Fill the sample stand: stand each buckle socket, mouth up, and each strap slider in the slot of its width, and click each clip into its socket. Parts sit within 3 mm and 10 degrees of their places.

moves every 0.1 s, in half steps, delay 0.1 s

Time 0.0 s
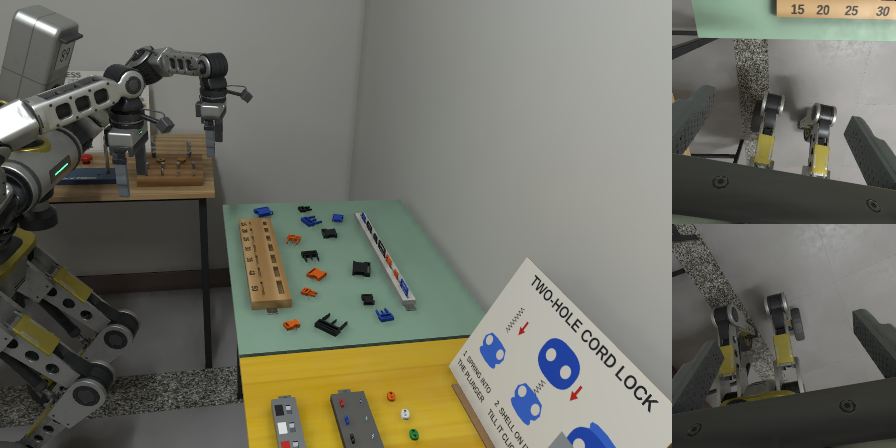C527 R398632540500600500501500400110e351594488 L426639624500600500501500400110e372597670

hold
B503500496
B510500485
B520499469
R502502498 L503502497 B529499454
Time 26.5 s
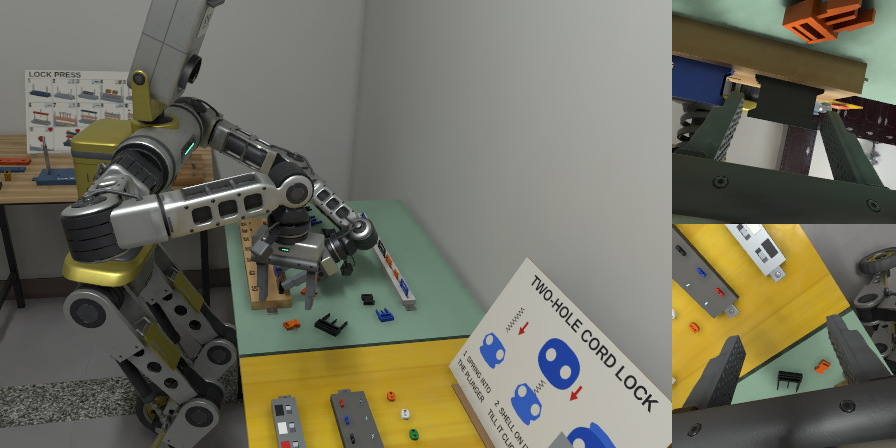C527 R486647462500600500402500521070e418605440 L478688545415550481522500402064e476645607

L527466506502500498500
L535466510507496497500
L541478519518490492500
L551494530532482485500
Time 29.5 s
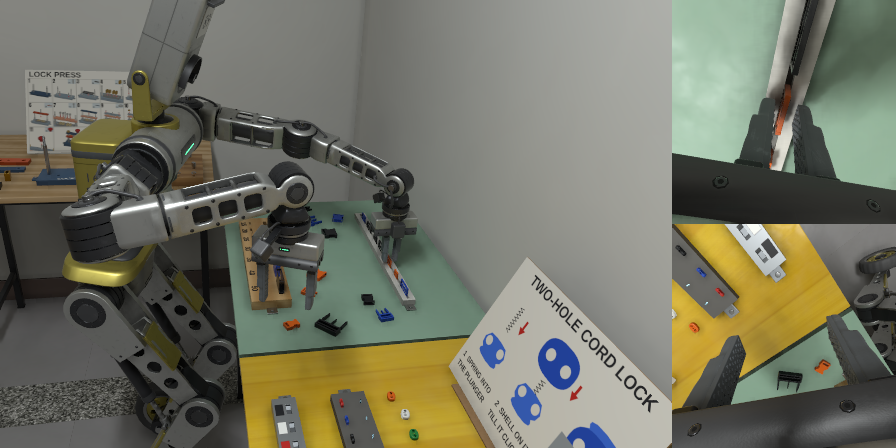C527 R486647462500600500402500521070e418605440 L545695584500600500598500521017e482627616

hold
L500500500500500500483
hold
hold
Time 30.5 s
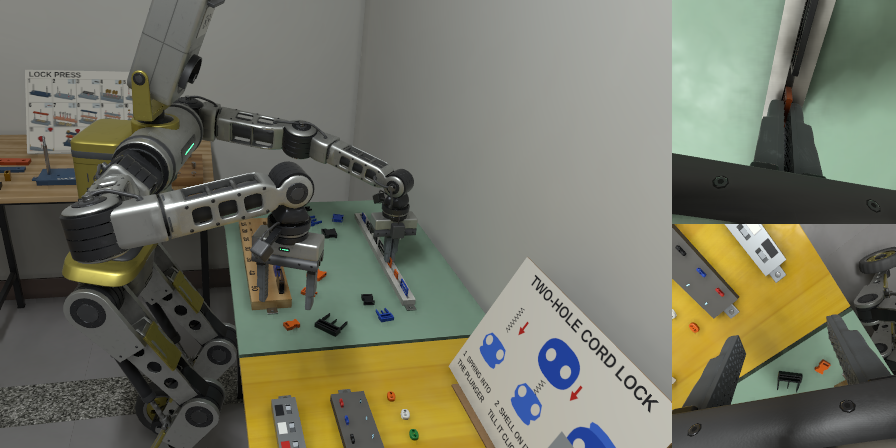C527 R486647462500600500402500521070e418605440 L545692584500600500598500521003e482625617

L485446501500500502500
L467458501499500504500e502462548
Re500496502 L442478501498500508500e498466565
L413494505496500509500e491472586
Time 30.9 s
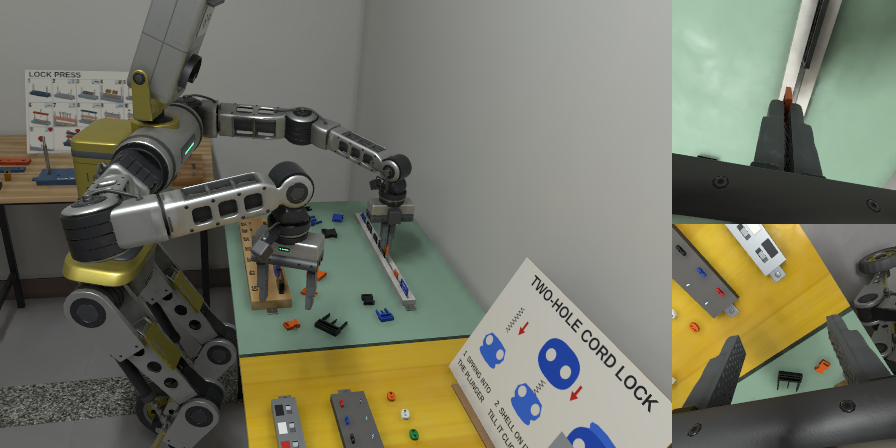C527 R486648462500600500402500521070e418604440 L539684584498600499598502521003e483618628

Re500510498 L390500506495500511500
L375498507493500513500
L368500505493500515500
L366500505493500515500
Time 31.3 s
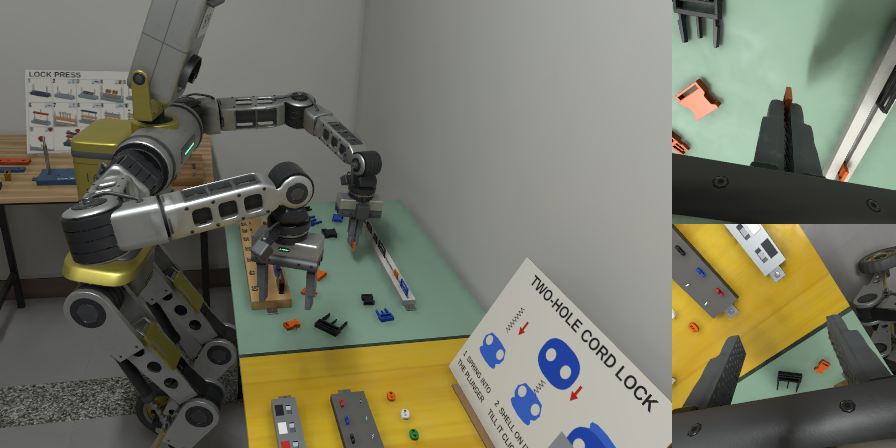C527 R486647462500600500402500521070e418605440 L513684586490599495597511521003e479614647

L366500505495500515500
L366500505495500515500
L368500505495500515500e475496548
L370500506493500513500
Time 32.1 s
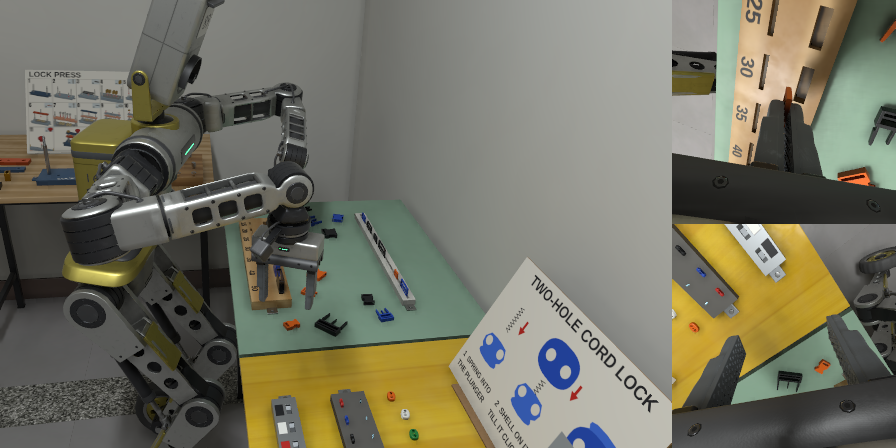C527 R486647462500600500402500521070e418606440 L462684589474596487594528520003e469615665

L465522500499500506500
L484522500
L496516501
L500510500
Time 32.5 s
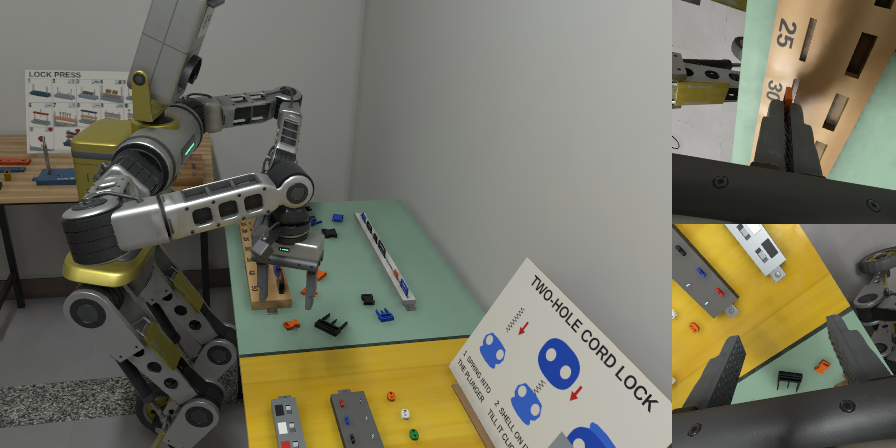C527 R486647462500600500402500521070e418606440 L457688589471595487593531519003e469618666

hold
hold
hold
L502504500
L504510499
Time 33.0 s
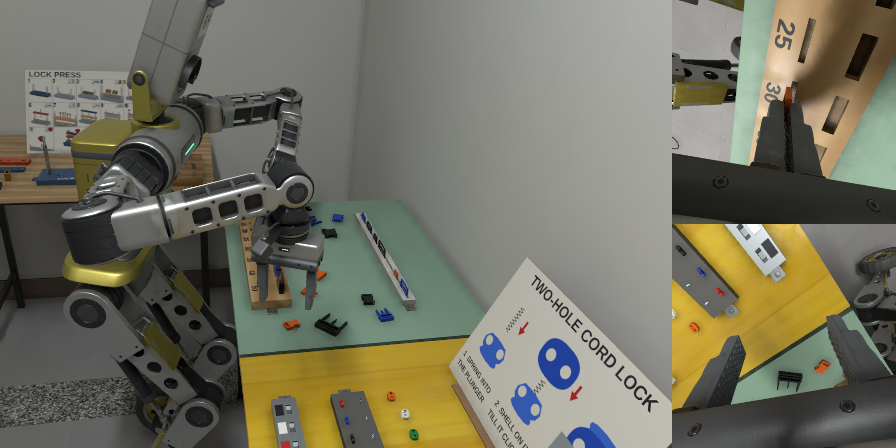C527 R486647462500600500402500521070e418606440 L457689589471595487593531519003e469618666

L502512498e503502497
L500510498e502500498
L500506500e502500500
L500504502e498500502
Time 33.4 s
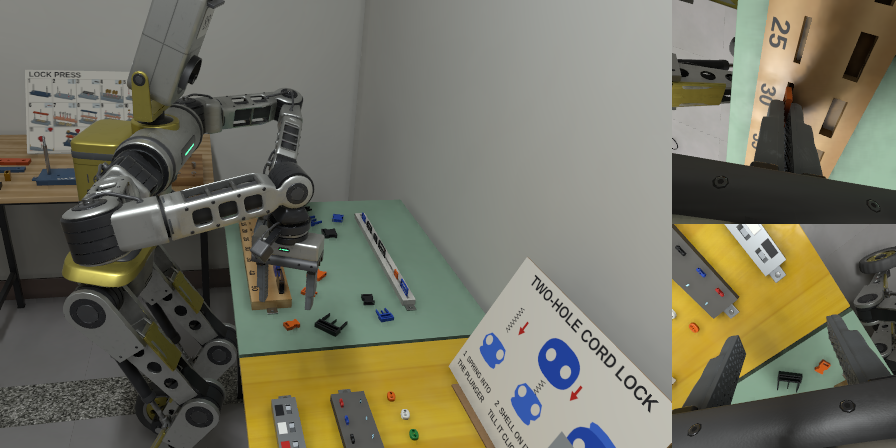C527 R486647462500600500402500521070e418606440 L458691589471595487593531519003e470618665

L503504505e499500506
L503502507500500498500e496500507
L503500505505500489500e502488500
L502502502509500477500
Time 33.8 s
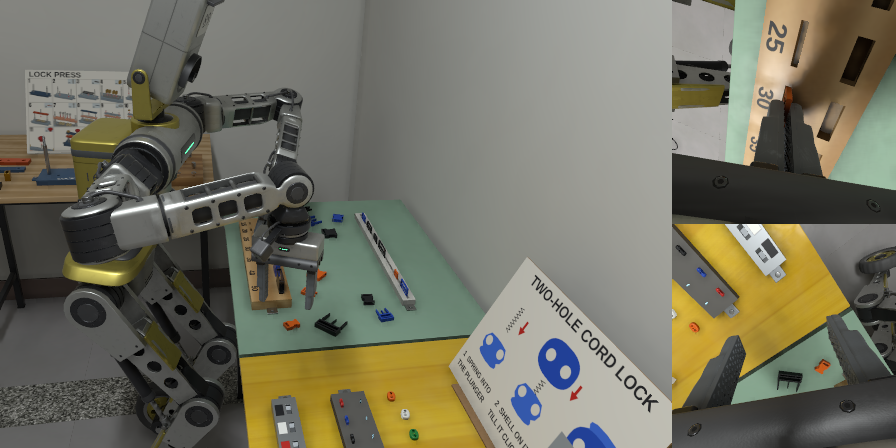C527 R486647462500600500402500521070e418605440 L458691589474596487594528520003e469618665

L500504500514500472500
L500504500515500471500
L500504500512500472500
L500504498512500476500
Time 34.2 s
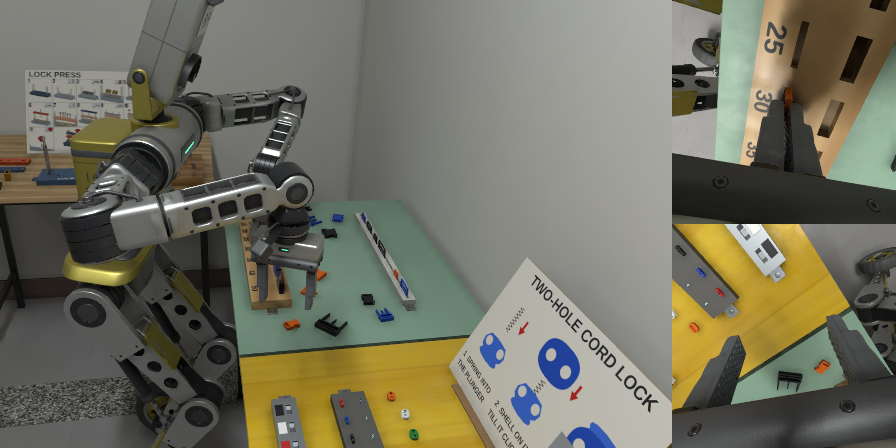C527 R486647462500600500402500521070e418605440 L457692589494600496597507521003e473615659

L500506498507500485500
L500508498
L500506500
hold
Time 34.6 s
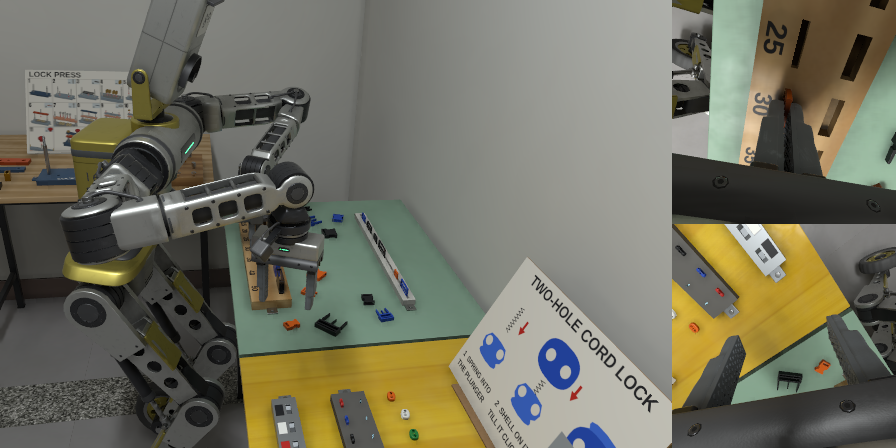C527 R486647462500600500402500521070e418605440 L457693589500600500598500522003e475615655

hold
L500500500500500500510
L500498500502500500508
L500490500
L500478500500500500500
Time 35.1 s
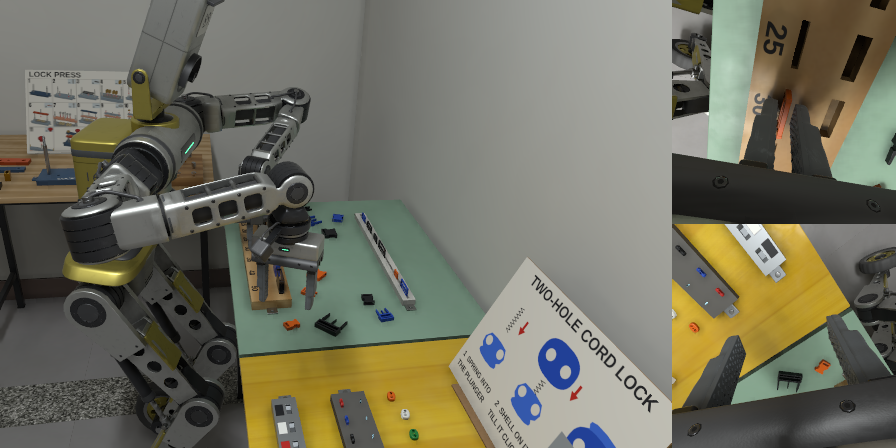C527 R486647462500600500402500521070e418605440 L457693589500600501598500522011e476615654

L502468502
L507464506500494502500
L522476513499482506500
L539492525500470510500
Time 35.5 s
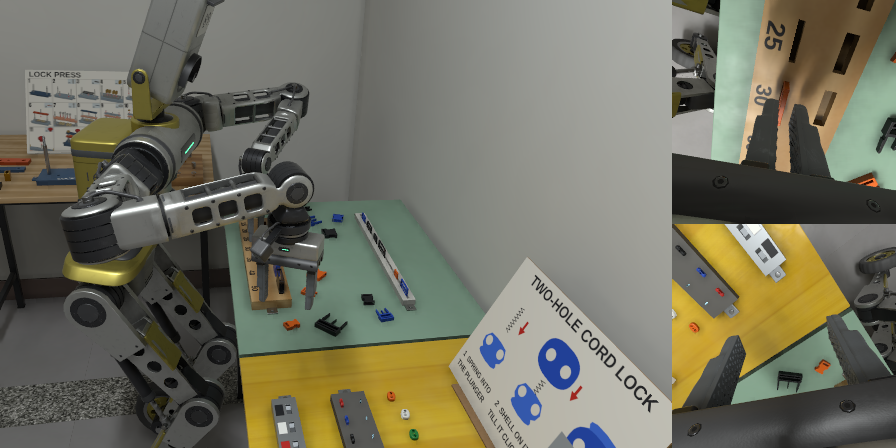C527 R486647462500600500402500521070e418605440 L458686590499600500597501525011e473611658

L562500543500454516500e465500554
L580502555502440521540e461502555
L595502562505428526540e468506544
L602502568508424528540
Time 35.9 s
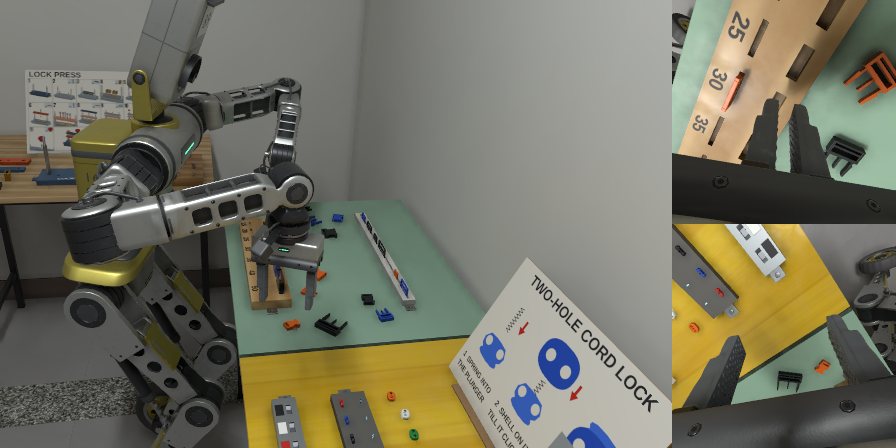C527 R486648462500600500402500521070e418606440 L472686599487599498580512558029e466612669

L605502571514422530510
L605504571518424531500
L602502566520428529500
L596502564523432528500
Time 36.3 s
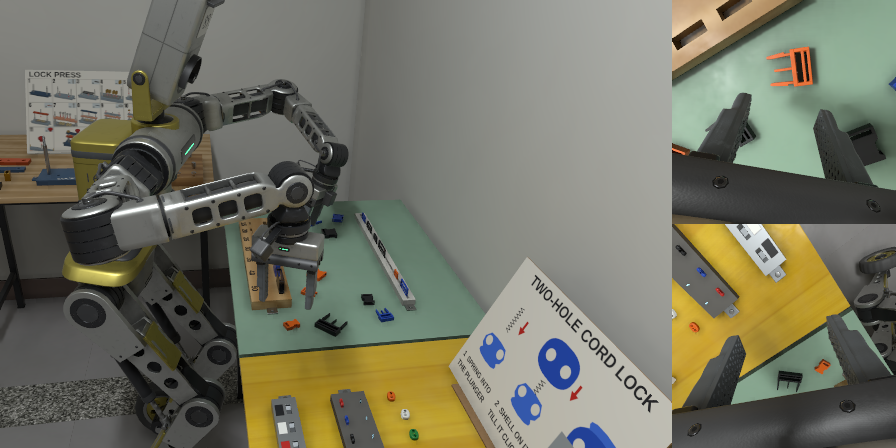C527 R486647462500600500402500521070e418606440 L495687614466594494532517593054e468615667

L588502556523440524500
L575502550522450521500
L556500535517464516500
L534500522512476511500
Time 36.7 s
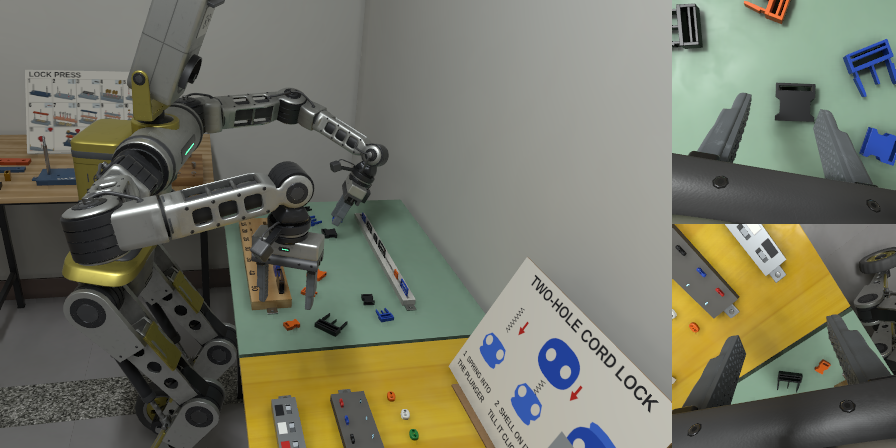C527 R486647462500600500402500521070e418606440 L512687625453588491490505599054e475619656

L516502512507488504500
L507502504
L502500500
hold
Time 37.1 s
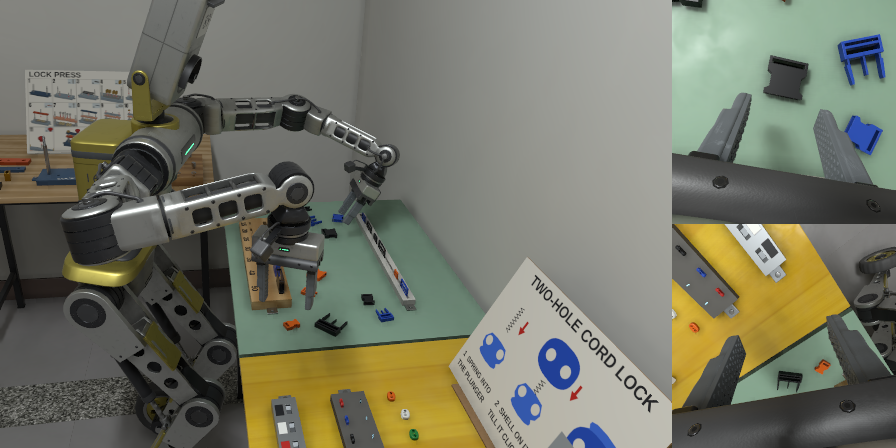C527 R486647462500600500402500521070e418606440 L515687627451587490482500598054e476620654

hold
L498504500
L494512499
L486524497
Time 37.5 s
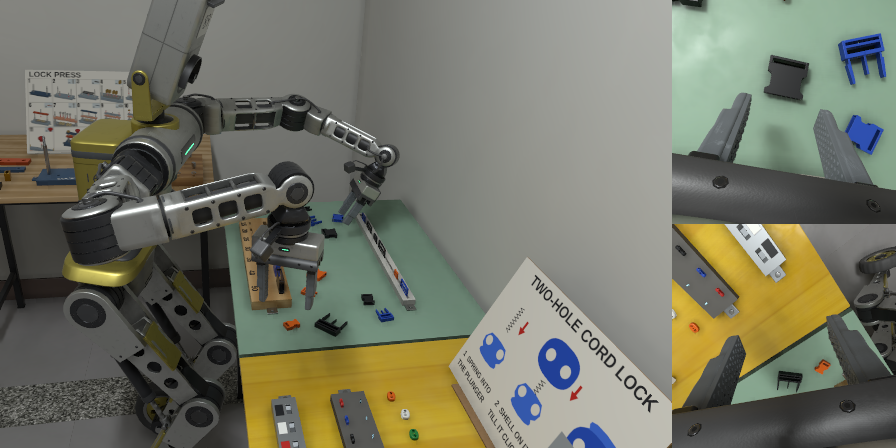C527 R486647462500600500402500521070e418606440 L515688627451587491482500598054e476620654

L478534497
L476540497
L476542497
L482534496
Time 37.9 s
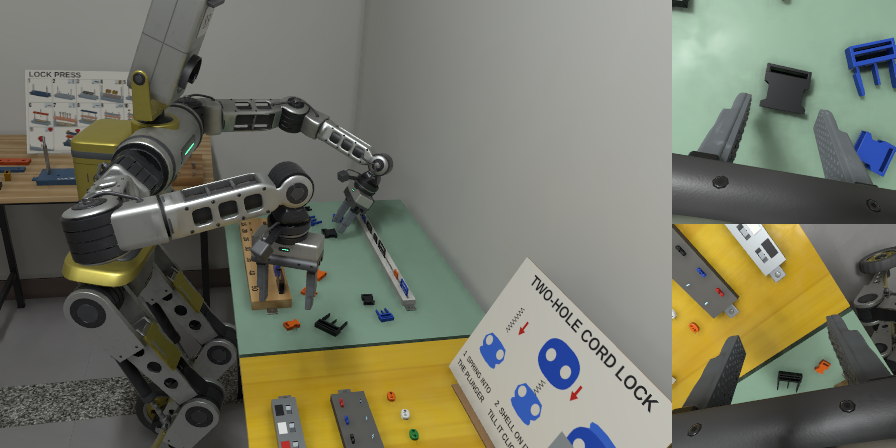C527 R486647462500600500402500521070e418606440 L510696626451587491482500598054e474623657

L488522497
L494510499
hold
hold
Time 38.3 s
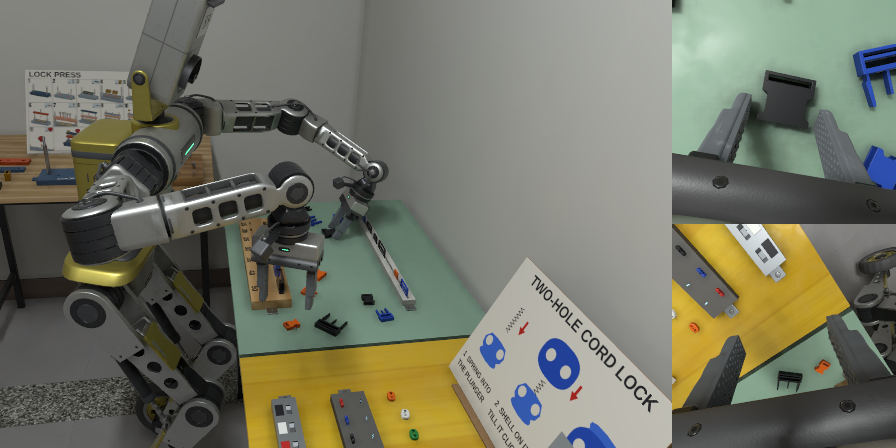C527 R486647462500600500402500521070e418606440 L508699626451587491482500598054e474624658

L500500500500500500460
L500500500500500500460
L500500500500500500460
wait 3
L500500500500500500490
L500500500500500500490
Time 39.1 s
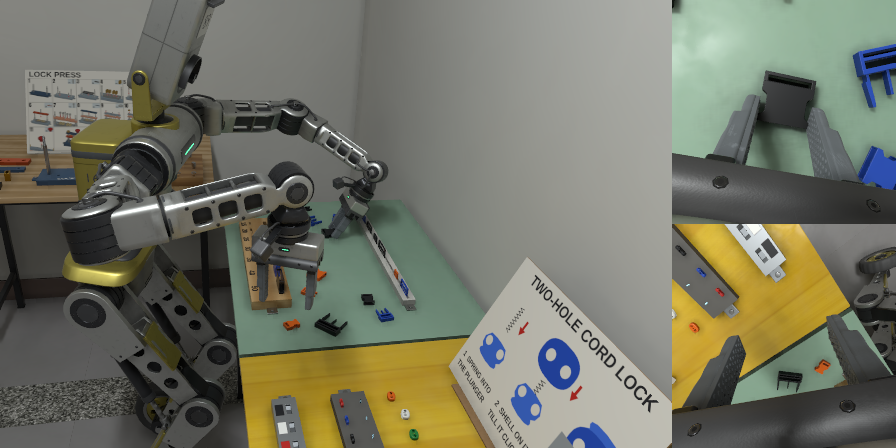C527 R486647462500600500402500521070e418606440 L508699626451587491482500598041e474624658

L500500500500500500490
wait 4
L502486500
L504470501
L504454499498504502500e500474502
L501448494494510501500e500472502
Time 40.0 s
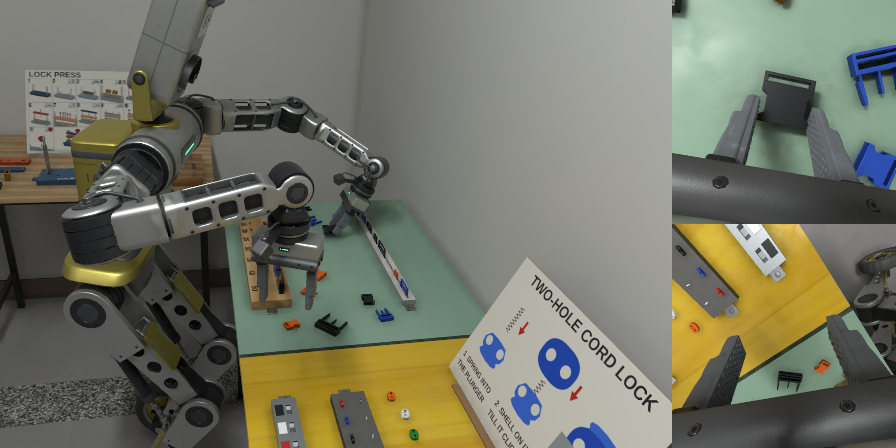C527 R486647462500600500402500521070e418606440 L509693626451587491483501598041e474621658

L493458484484526500500e500478500
L481474473473542500500e499494504
L468488460461560500500e497506505
L461492452451572499500e497510503
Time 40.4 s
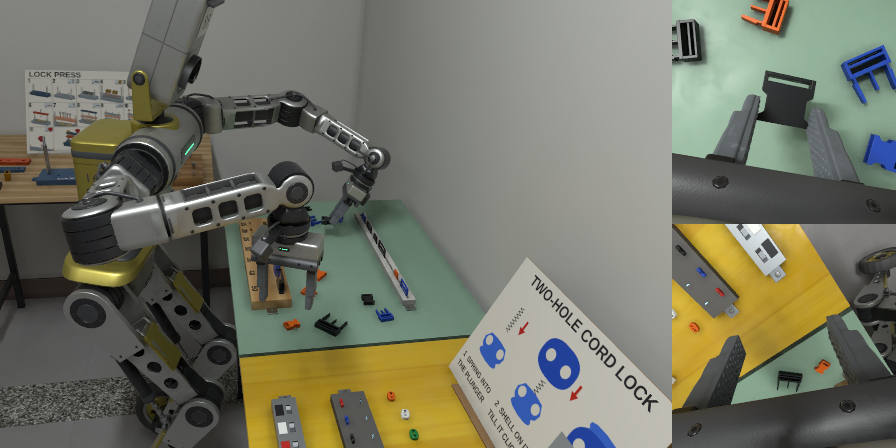C527 R486647462500600500402500521070e418606440 L505687621448585490512519597041e473619659

L456492447445578498500
L457490445441580497500
L457490445439582497500
L455492445437580496500
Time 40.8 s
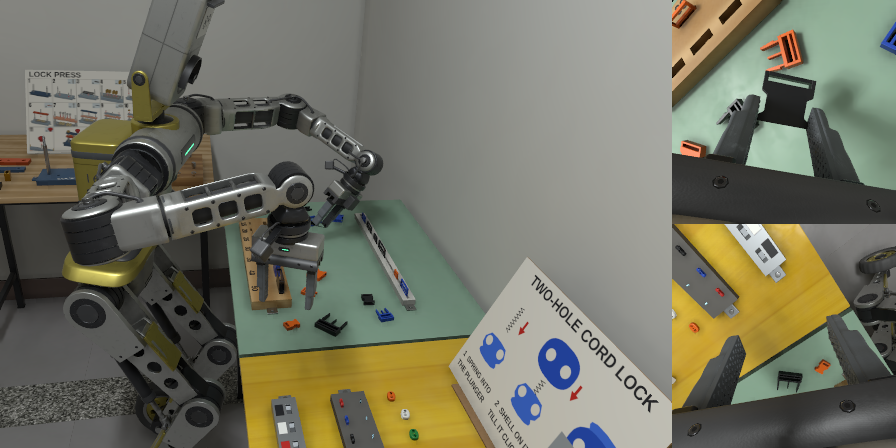C527 R486647462500600500402500521070e418606440 L496685609443581487561553559041e473622660

L455490445435578496500
L454490447435578496500
L454490447434578493500
L455490445432576493500e505522487
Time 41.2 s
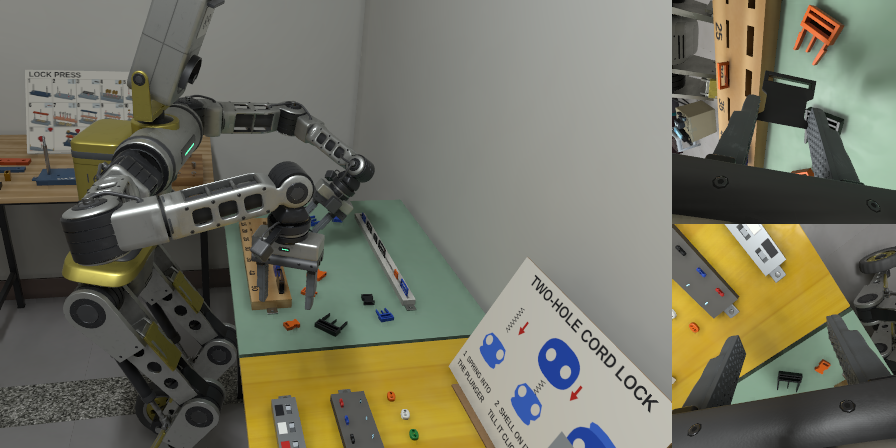C527 R486647462500600500402500521070e418606440 L486683598437576485578562488041e473627659

L457490445432574493500e505518485
L457490445430572493500
L457490445428570492500
L456492447430568491500
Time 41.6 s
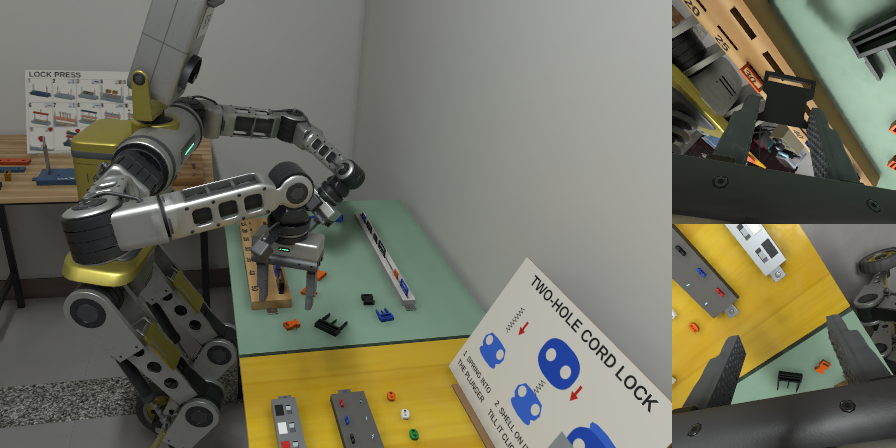C527 R486647462500600500402500521070e418606440 L477681586432571482556535425041e474632655

L461494454438560492500
L469498462448548495500
L479508475462534496500
L487518483476520497500
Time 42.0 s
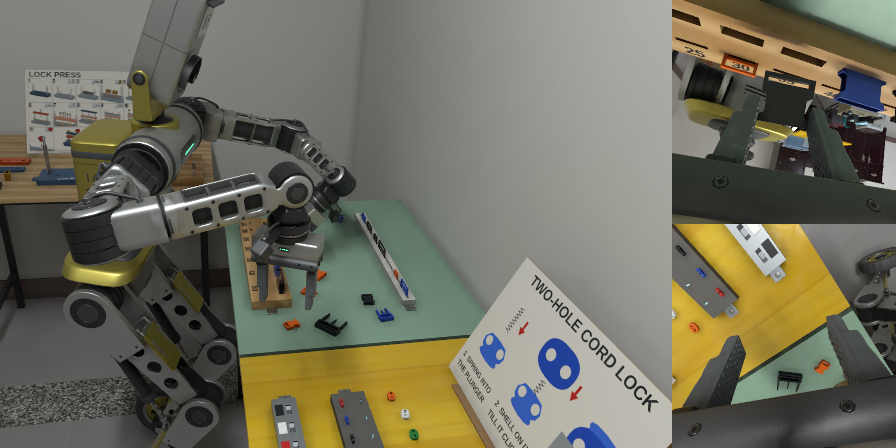C527 R486647462500600500402500521070e418606440 L470680578428567481525499403041e474638651

L493520492
L498518498498502500500
hold
hold
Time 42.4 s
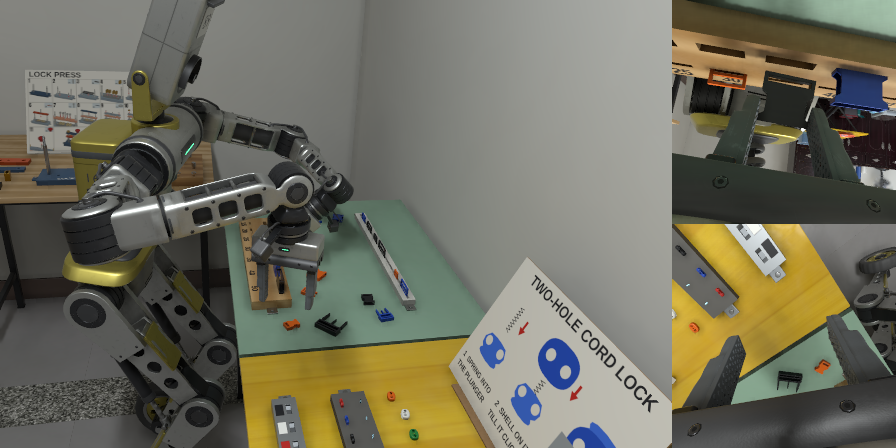C527 R486647462500600500402500521070e418606440 L469684577428567481521494402041e474641651

hold
L500506500498500500500
L502510500
L502512500498500500500
L500510500
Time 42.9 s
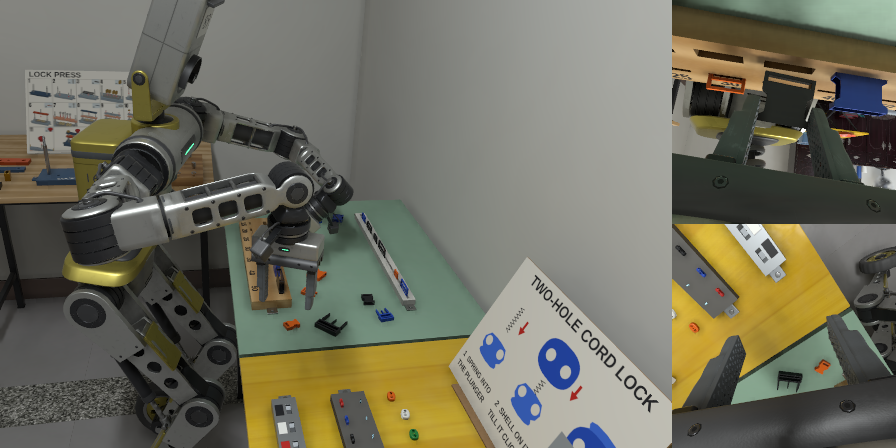C527 R486647462500600500402500521070e418606440 L469685577428567480521493402041e474642651

hold
L500504500
L495504503
L491502504500500502500
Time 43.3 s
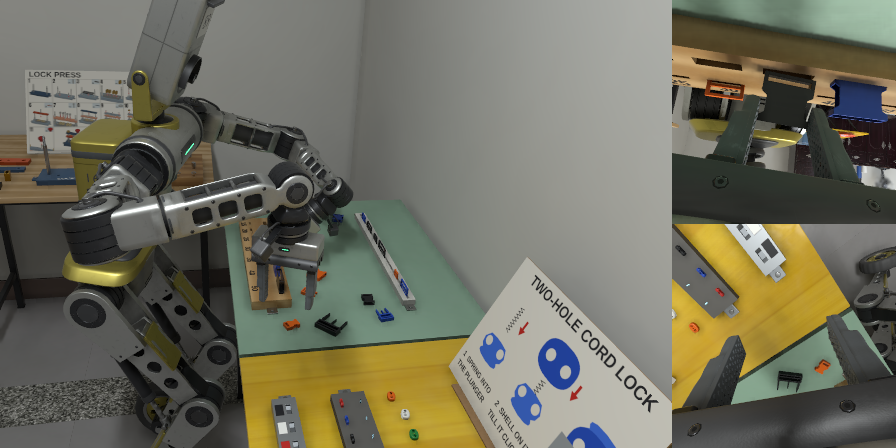C527 R486647462500600500402500521070e418606440 L469686577428567480521493402041e473642651

L495502505502500511500
L502502502502500521500
L504504501502500527500
L506506501503500525500
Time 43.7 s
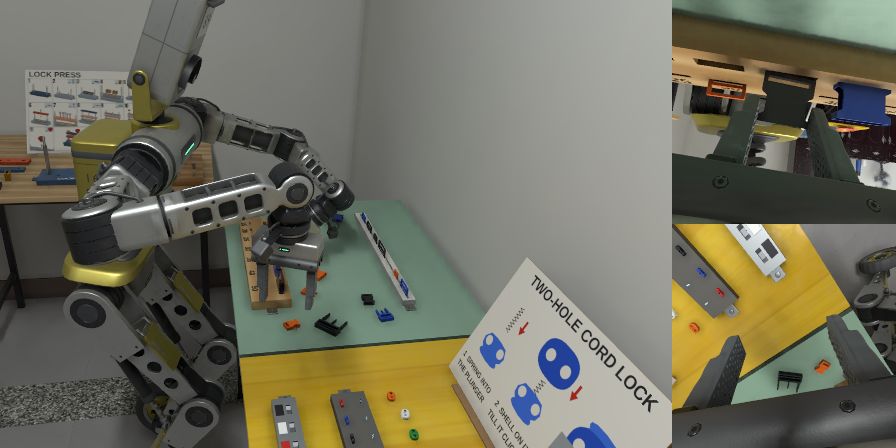C527 R486647462500600500402500521070e418606440 L469687577422560480522495403041e474644648

L504510501502502519500
L504510501501502513500
L502510500
L502510500
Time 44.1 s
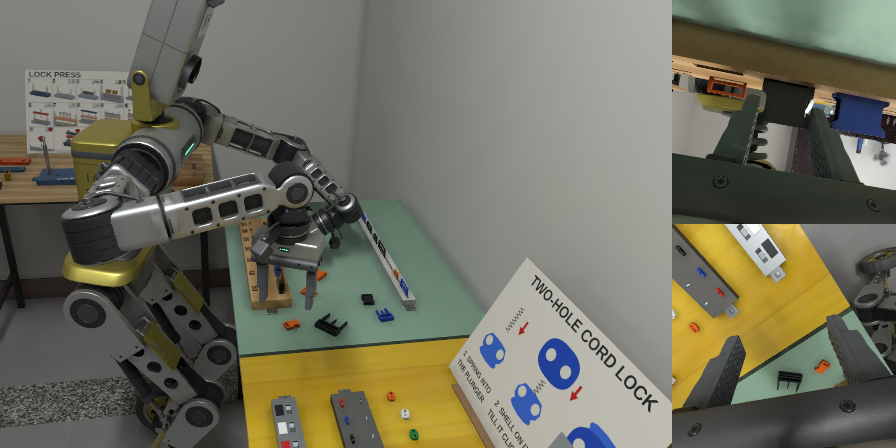C527 R486647462500600500402500521070e418606440 L470689577415550481521498402041e474647644

L500506500
hold
hold
L500500500500500500510
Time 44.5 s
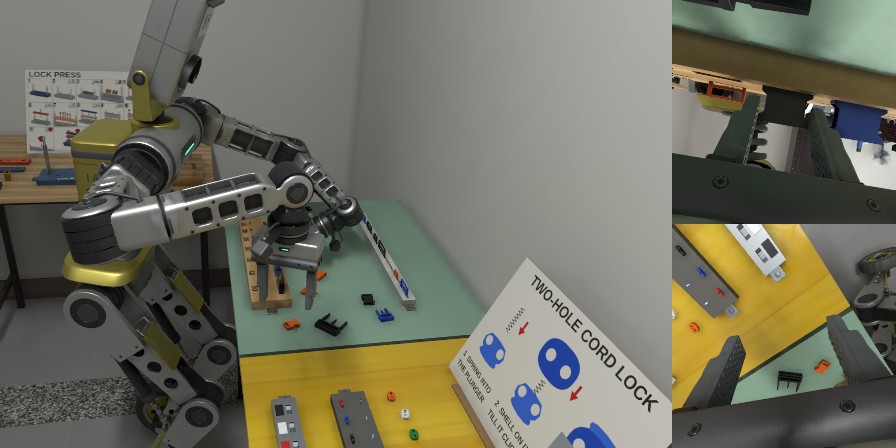C527 R486647462500600500402500521070e418606440 L470690577415550481521499402041e474647644

L500500500500500500508
hold
hold
L504494501
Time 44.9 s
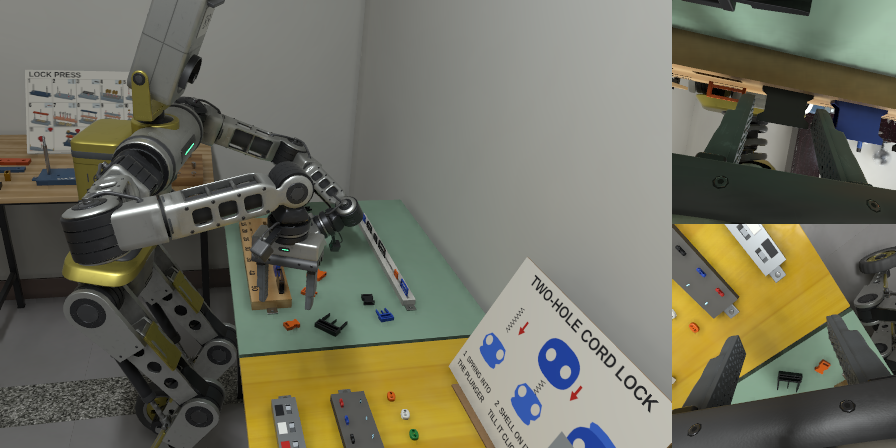C527 R486647462500600500402500521070e418606440 L470690577415550481521499402049e474647644

L512482503
L523470505502498498500
L531464509504498499500
L537470518512494494500
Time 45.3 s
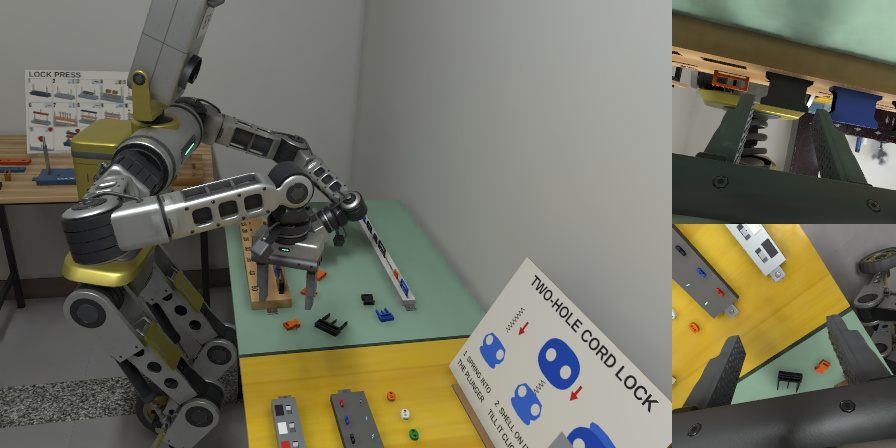C527 R486647462500600500402500521070e418606440 L474684578416551481522500403049e475644644

L542486532523486489500e509462514
L557500550539476480500
L575506568553464473500
L590506582561452466468
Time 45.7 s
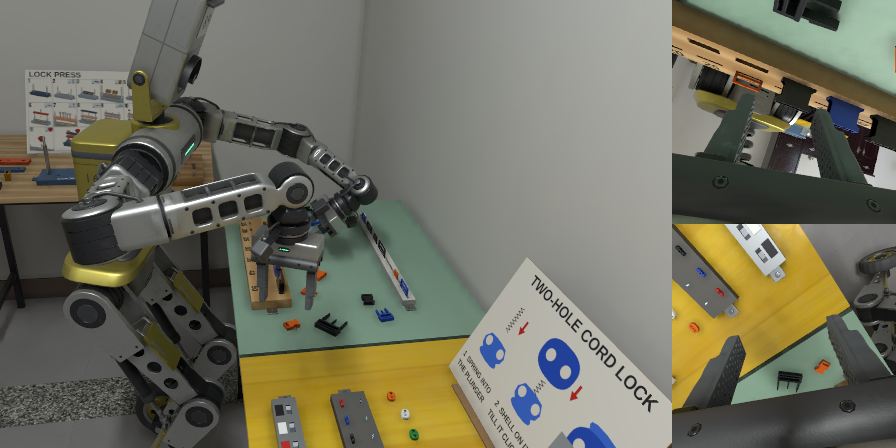C527 R486647462500600500402500521070e418606440 L487683588427566483540521411049e476635648

L599506590562442463500
L602504592558436460500
L604502593552432458500
L604502593546428457500
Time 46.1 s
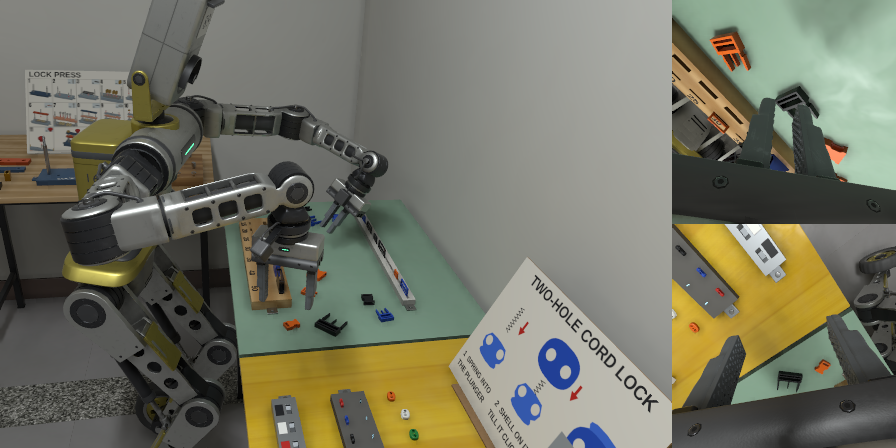C527 R486647462500600500402500521070e418606440 L508684607456589489581534452017e475625656

L604502593539424455500
L598500585530428458500
L584498574521438462500
L564498555513452468500
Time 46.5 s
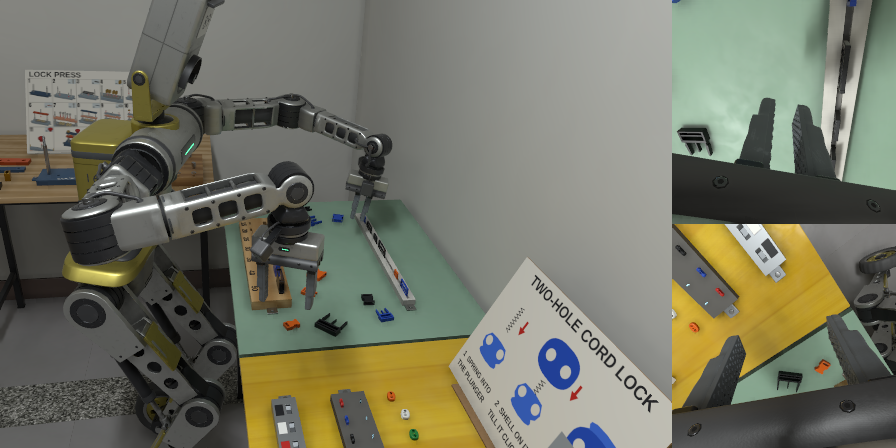C527 R486647462500600500402500521070e418606440 L529684625489599497599511506017e472620662

L543500536509468479500
L525500518505484489500
L509500506501494494500
hold
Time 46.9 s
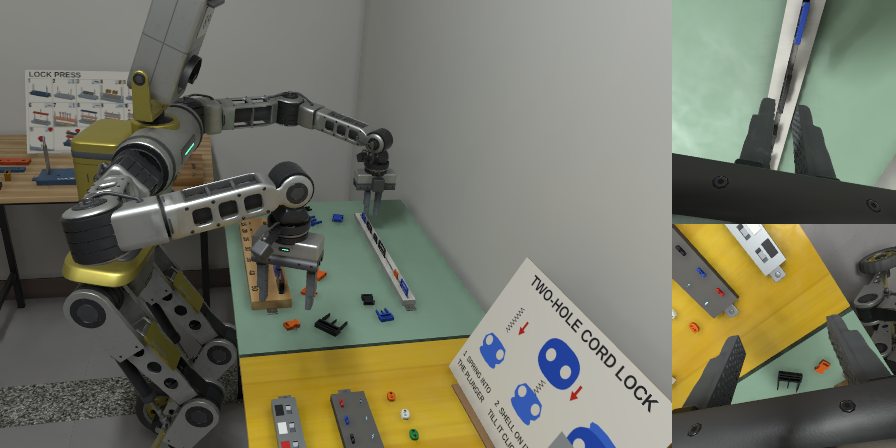C527 R486647462500600500402500521070e418606440 L535684631500600500598500522017e471620663

hold
hold
L500510500
L500522500
L500540500
